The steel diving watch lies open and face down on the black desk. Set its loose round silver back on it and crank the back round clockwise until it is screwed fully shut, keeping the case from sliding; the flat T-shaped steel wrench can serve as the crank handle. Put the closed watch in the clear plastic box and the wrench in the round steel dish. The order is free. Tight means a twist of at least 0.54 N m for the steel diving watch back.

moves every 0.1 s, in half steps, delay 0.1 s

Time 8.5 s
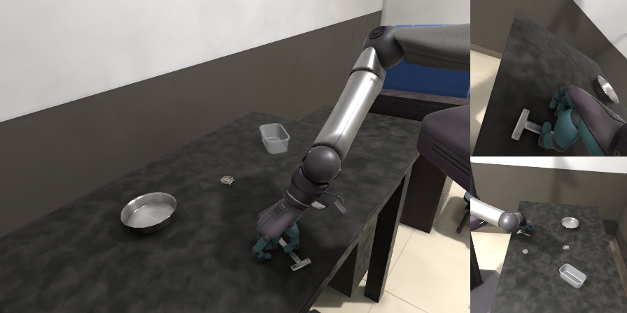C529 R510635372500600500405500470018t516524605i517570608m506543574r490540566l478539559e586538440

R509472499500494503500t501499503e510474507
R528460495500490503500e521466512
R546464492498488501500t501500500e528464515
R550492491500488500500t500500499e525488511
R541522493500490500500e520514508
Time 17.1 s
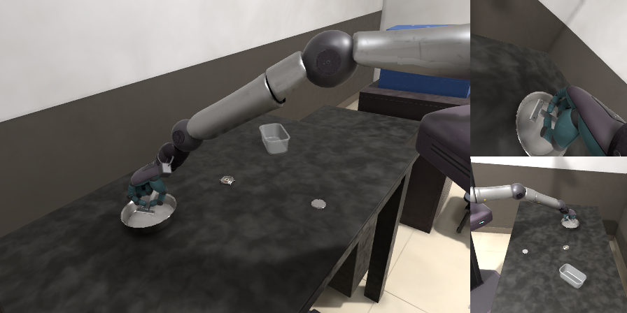C529 R429619408488599499401488509003t518534606i520557608m506545563r490543556l478542551e540531389

R503514498e499524498
R503532498e499542498
R503546498e498556497
R503552498e498562497
R502546499e499556498
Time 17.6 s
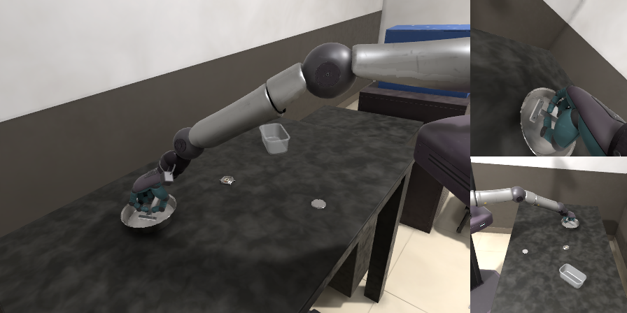C529 R430629408488599499401489509003t518534606i519557608m506545563r490543556l478542551e540539389

R503530500
hold
hold
hold
Rt500503499i500496498
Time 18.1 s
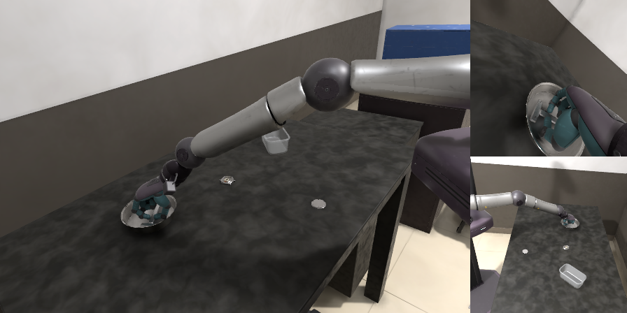C529 R429631408488599499401488509003t518534606i519557608m506545563r490543556l478542551e540543389

Rt500501499i500499499
Rt500499500i500501500
Rt500496500i500503500
Rt500494500i500505500
Rt500493500i499510500m500499505r500498503l500498504
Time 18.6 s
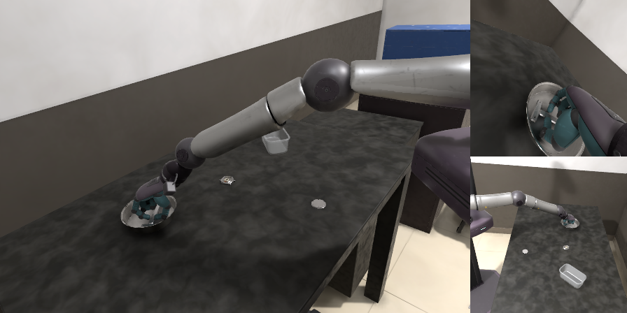C529 R430631408488599499401488509007t518530606i519560608m506545563r490543556l478542551e540543389

Ri498508500m500498507r500497504l500499503
Rm500499508r500499505l501498506
Rm500500506r500499503l501500503
Rm500500505l500500503
Rr500500502l500500502
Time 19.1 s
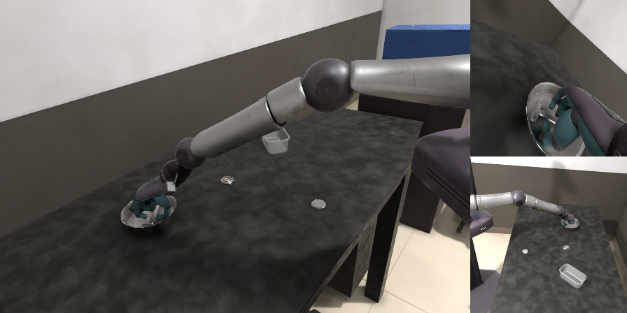C529 R429631408488599499401488509015t518526606i517568608m506544572r490540562l478540557e540543389

Rr500500502
Rr500500502
Rr500500502l501500501
R503496498t499494500i499506499r500500502
R503484498t498489502i499511500r500500502
R503466498t497490502l500499501
R504442499t498491502
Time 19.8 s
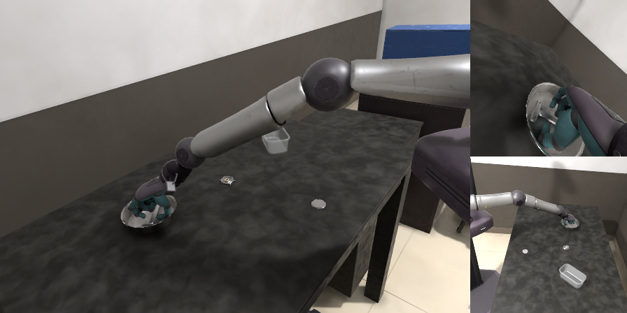C529 R429629408488599499401488509028t516518607i516577608m506543574r490540566l479539559e540541389

R509422499501498502500
R528414502503494508500t500498499
R551416503508490514500t501501499
R577430504512488524500
R597448502516484533500
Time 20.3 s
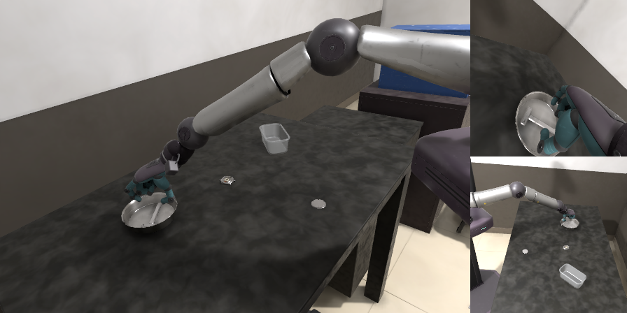C529 R435614409483598502402483505032t515514607i516579608m506543574r490540566l478539560e547518398

R613464501519482538500e619466658
R628474500527478545500e636512668
R641478498533474550500e651544661
R651484498534472545500e645546632
R655488501532470531500e639528600
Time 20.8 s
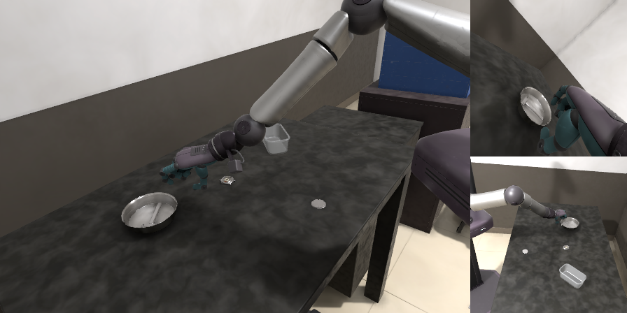C529 R460607410453587516412455484032t516515607i516579608m506543574r490540566l478539560e576517431

R656496502529470514500e626500567
R656502505527470500500e617478544
R654504506527472490500e610462527
R655506508527472486500
R653506509520472473500
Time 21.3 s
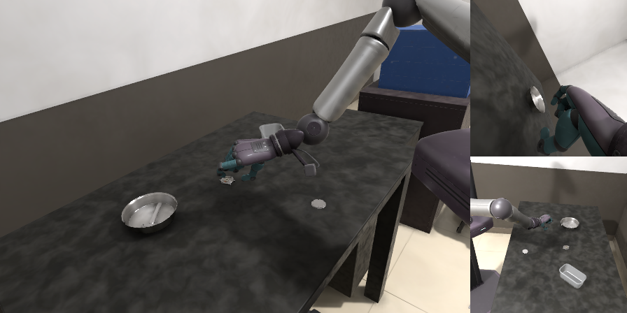C529 R496605411443579523423458453032t516515607i516579608m506543574r490540566l478539560e603512441

R652506510510472456500e630458503
R640508511500474444500
R628514515492476437500e651554523
R618520517487480436500e623576521
R614530515480480438500e584574514
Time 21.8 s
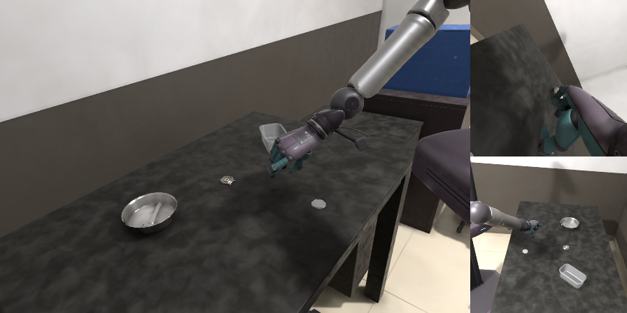C529 R524607413467593517423484438032t516515607i516579608m506543574r490540566l478539560e632513443

R605544509478480445500
R583560507479482456500
R557568504484486470500
R533566501490492483500
R516554498
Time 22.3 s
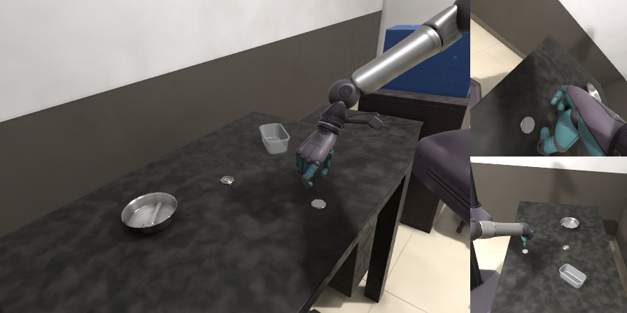C529 R543618414498600501429499429032t516515607i516579608m506543574r490540566l478539560e638526446

R506532498
hold
hold
hold
hold
hold
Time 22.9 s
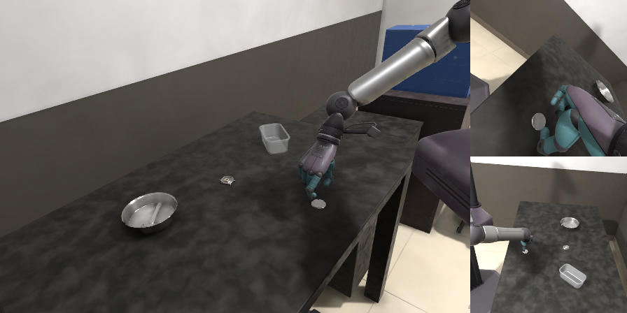C529 R544624414500600500430500429032t516515607i516579608m506543574r490540566l478539560e637528446

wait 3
R501514502
R501530504
R501546504
R501552502
R500546500
R502536499
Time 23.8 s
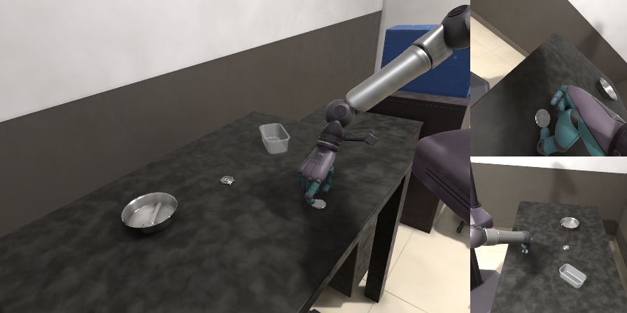C529 R544633415500600500430500429032t516515607i516579608m506543574r490540566l478539560e635535447

R502520499
hold
Ri499500500
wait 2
Rt501505499i501495500
hold
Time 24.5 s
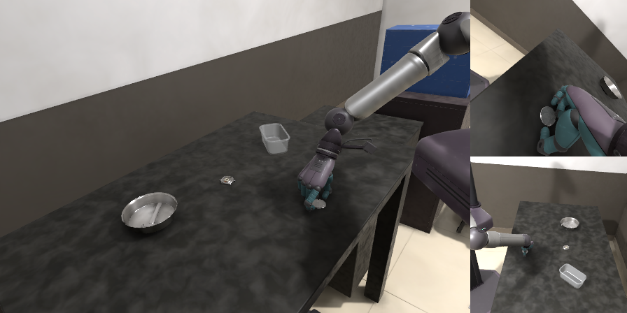C529 R544635415500600500430500429031t516515607i516579608m506543574r490540566l478539560e634536447

hold
Rt500504500i500495500
Rt500503500
Ri500495500
Rt501502500i501496501
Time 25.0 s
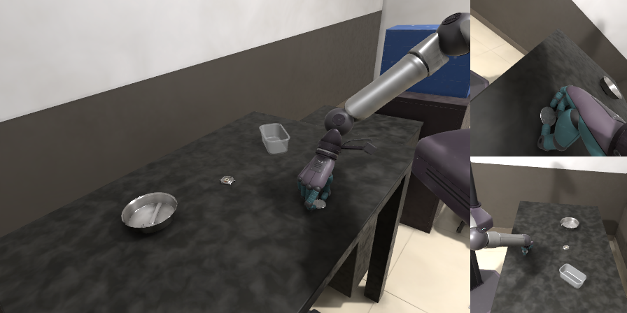C529 R544636415500600500430500429021t516522606i517572607m506543574r490540566l478539560e634536447

Ri500496501
Rt500499500i500499500
Rt499501499i500497499m500500498r500500498l501501498
R503498500m500500497r500500497
R502488499t500504499i501496499m500500497l501500497e504498499
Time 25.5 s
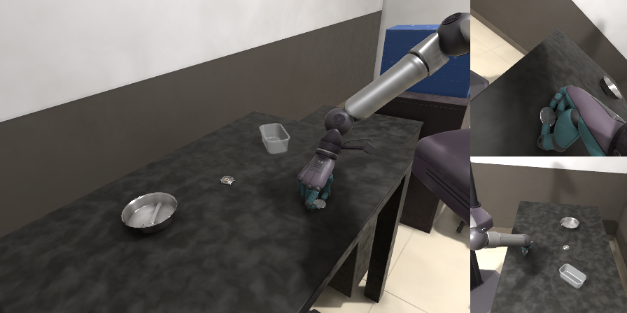C529 R544636415500600500430500429020t516521606i517570607m506543572r490540564l479539558e634536447

R502480499t500504499m500500497r500500497l500500497
R502474499t501505499i501494499m500500497r500500497
R503468498501500502500i501493498m500500497l501501498
R503456498503500505500t500505498m500500497r500500497l501501498
R497440500510502515500
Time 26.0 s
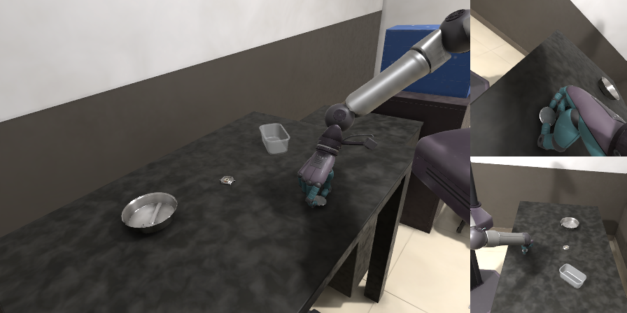C529 R544631415500600500430500429020t517522607i517570608m506544568r490540561l479540555e636533447

R487426506521504529500t500506498m500500497r500501497l500500498
R467428516531506547500
R445440529538506561500m500500497r500501498l500501498
R420458542535508563500
R397474556529508558500
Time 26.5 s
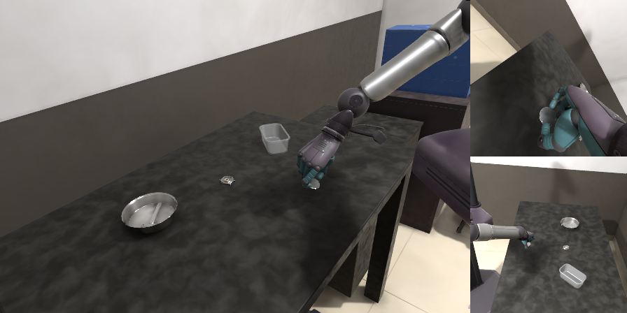C529 R536617420471593521428493431020t517522607i517570608m506544564r490541557l479541552e642523444

R379486564518510543500m500501499r500501499l500501499
R369494571507510524500
R364496574493512505500
R363498577480512482500
R372498571470512465500
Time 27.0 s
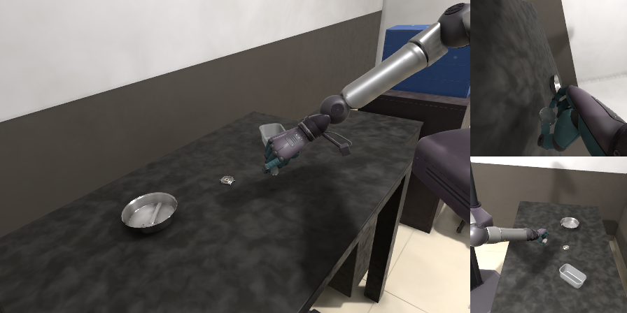C529 R508614436454583531425483436020t517522607i517570608m506544563r490542556l478542551e627537448

R386500561464510452500e351540493
R401502551462508446500
R417510542465506451500r499501499
R426514538473504458500
R445526529481504469500
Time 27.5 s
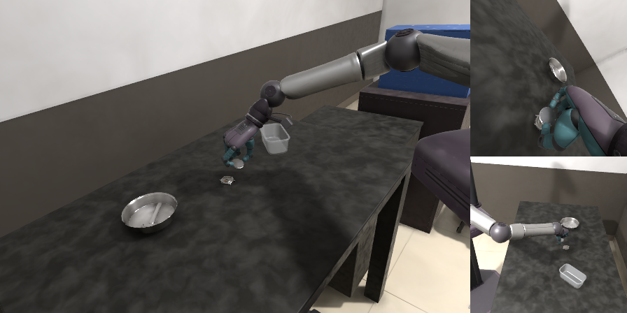C529 R486617449488599508418495444020t517522607i517570608m506545563r490542556l478542551e593544443

R462534519488504479500
R482530513
R493516507
hold
hold
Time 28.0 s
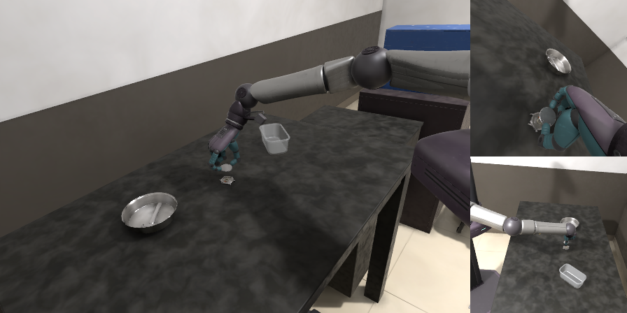C529 R480622452500600500416500445020t517522607i517570608m506545563r490543556l478542551e580549437

hold
R503512498
R504526499
R504538499
R503540500
R503536498
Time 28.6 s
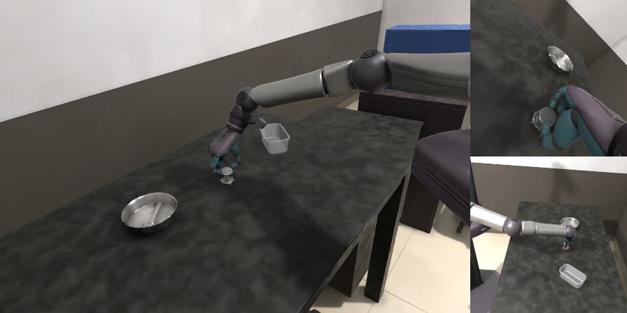C529 R480627452500600500416500445020t517522607i517570608m506545563r490543555l478542551e579553436

R503528498
R502520499
R502514499
hold
hold
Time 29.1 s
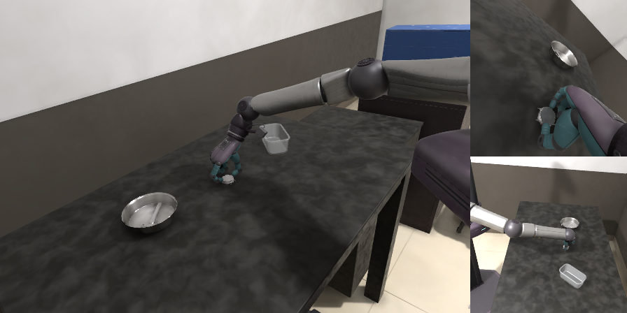C529 R480633452500600500416500445020t517522607i517569608m506545563r490543555l478542551e578556435

Rt500504499i501495499
Rt499502499i500496499m500500501r500500502l501499501
Rm500500503r500499503l501499502
Rr500499503l501499503
Rt500503499m500500503r500499502
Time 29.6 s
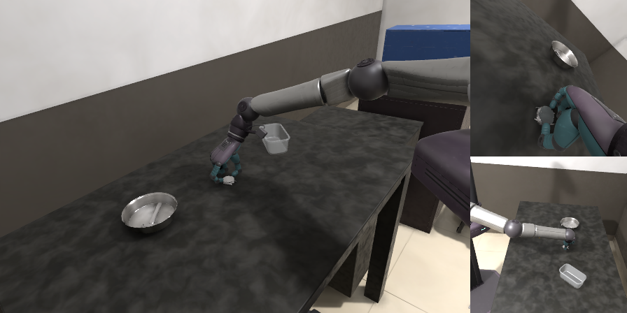C529 R480633452500600500416500445020t516522607i517569608m506544565r490542558l479541552e578556435

hold
R503502498t500506498i501493498m500499500
R503504498500502500500t500508497i501492497m500500498r500501498l500500498
R503506498500510500500t501509497i502491497m500500497
R502508499500522500500t501510496i502490496r500501498
R502508499500536500500t501511496i502489496m500501498r500501498l500501499e533494518
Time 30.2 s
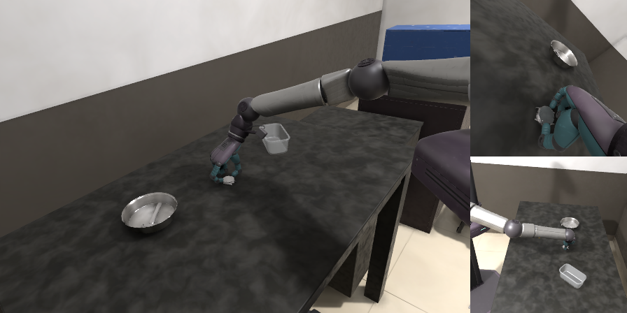C529 R480633452500600500414500448020t516522607i517569607m506544564r490542557l478541552e579555436

R503508498500552500500t501512496i502488496l500501499
R503508498500568500500
R503508498500580500500
R502508496500584500500
R503510493500582500500
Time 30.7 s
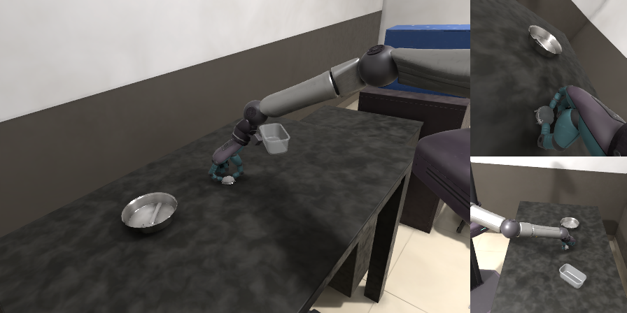C529 R480633453501600500400501492020t517522607i518569607m506545563r490543556l478542551e584542440

R503512493500576500500
R505512494500572500500
R505512497500568500500
R505510497500570500500
R503510498500576500500
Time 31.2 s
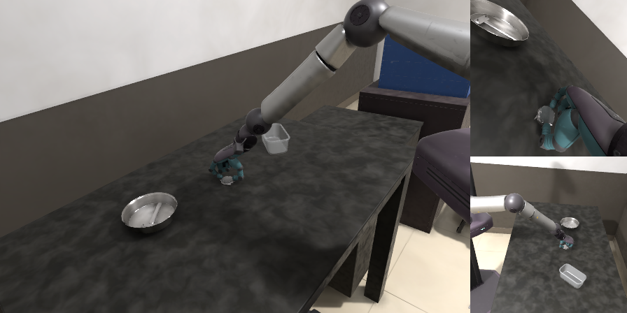C529 R480633452500600499411500546021t516522606i518570607m506545563r490543556l478542551e561517418

R502508499502582499500
R502508499502588499500e411526347
R500506500502594499500e436542381
R502506499502596499500
R503508498502598499500
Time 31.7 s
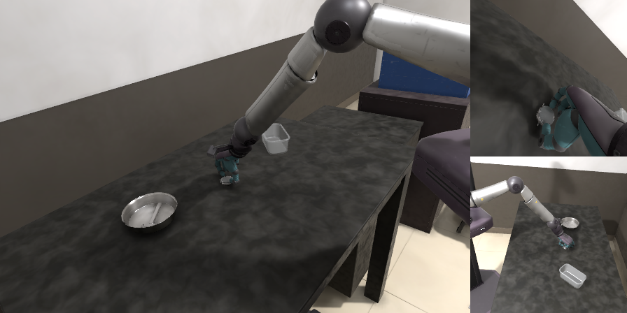C529 R480633453500600499462501593021t516522607i518569607m506545563r490543556l478542551e543520389

R505508497502598499500
R504508495502596499500
R505508497500596497500
R504508495499592498500
R505508497499578498500
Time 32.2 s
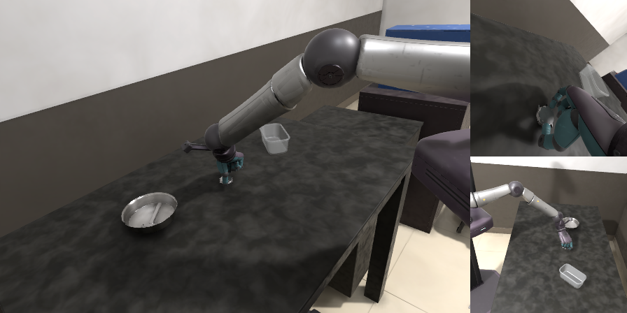C529 R480633453500600500526500596020t516522607i518569607m506545563r490543556l478542551e539536385

R507508495499558498500
R507508495499534498500
hold
R508508497
hold
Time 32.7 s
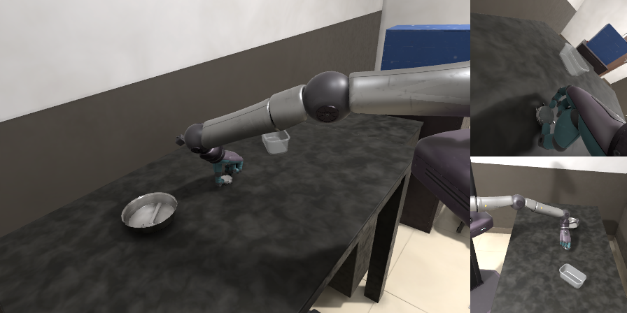C529 R480633453500600500556500583020t516522607i518569607m506545563r490543556l478542551e541550390

hold
R508504497t501508498i501492498
R508500497t500502500i500498500
R508498497t500498500i500501500
Rt499496500i500504500
R505496497t498493500i499508500m500500501r500500501l500500501
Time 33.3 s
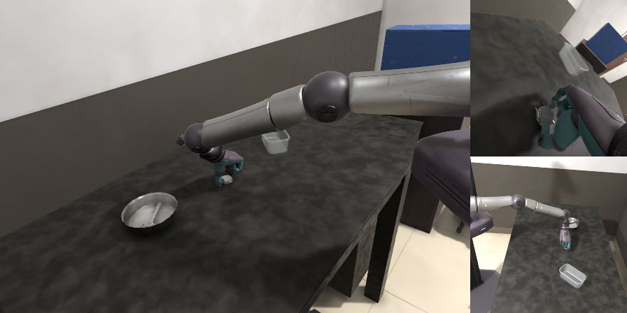C529 R480633453500600500556500583021t517521607i518569607m506545563r490543556l478542551e540549390

R503490498t499494501i499509501m500499505r500497503l501498503
R503478498i499506501m500500506r500498506l500499503
R503468498t500499500i499502500m500500506r500499504l501498505
R503460498m500500506r500500503l500499503
R503460498i499500500m500499505r500500502l500500502
